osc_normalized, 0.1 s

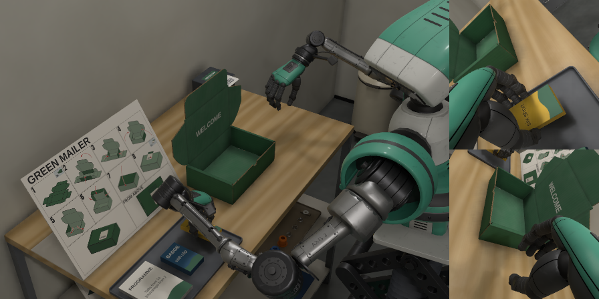R 516 -229 946, 5 13 -99, 33 93 14, 36, tips 15 21 124, 21 72 125, 4 72 125, -12 72 122, -28 75 109. L 480 282 853, -1 -2 -100, -4 100 -2, 43, tips 15 -16 125, 21 -74 126, 4 -74 126, -13 -74 121, -27 -71 109. Base. Camera -186 1189 1954, 44 -67 -60, -84 -54 -1

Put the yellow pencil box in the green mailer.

[0.000, 0.000, 0.000, 0.000, 0.000, 0.000, 0.25, 0.000, 0.000, 0.000, 0.000, 0.000, 0.000, 0.000, 0.000, 0.000, 0.000, 0.000, 0.000, 0.000, 0.000, 0.000, 0.067, -0.082, 0.070, 0.009, -0.012, -0.011, 0.41, 0.000, 0.000, 0.000, 0.000, 0.000, 0.000, 0.000, 0.000, 0.000, 0.000, 0.000, 0.000, 0.000, 0.000, 0.000, 0.000, 0.000, 0.000]
